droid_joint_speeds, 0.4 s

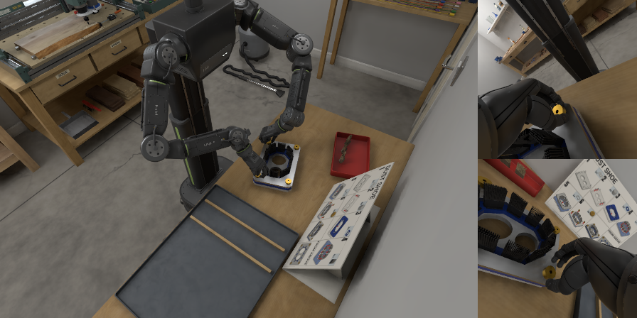R joints 26 48 -64 116 9 -67 67, 437 -167 915, -1 -1 -100, 100 3 -1, 29, tips 11 18 104, 21 60 105, 5 60 105, -8 34 51, -18 34 45. L joints 69 16 -110 77 114 -66 -107, 373 18 897, 1 0 -100, 92 38 1, 14, tips 16 -27 104, 20 -52 105, 4 -55 105, -9 -36 47, -18 -35 42. Torso joints 883. Base. Camera 831 -752 1873, -40 48 -78, 80 59 -5

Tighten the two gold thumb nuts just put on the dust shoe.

[0.17, 0.12, -0.20, -0.21, 0.46, 0.64, -0.80, 0.64, 0.002, 0.002, 0.000, -0.003, 0.000, 0.000, 0.000, 0.000, 0.000, -0.002, 0.002, 0.010, -0.001, 0.000, 0.003, 0.00, 0.00, 0.00, 0.00, 0.00, 0.00, 0.00, 1.00, -0.004, 0.000, 0.000, 0.000, 0.000, 0.000, 0.000, 0.000, 0.000, 0.000, 0.000, 0.000, 0.000, 0.000, 0.000, 0.000, 0.000, 0.000, 0.000]
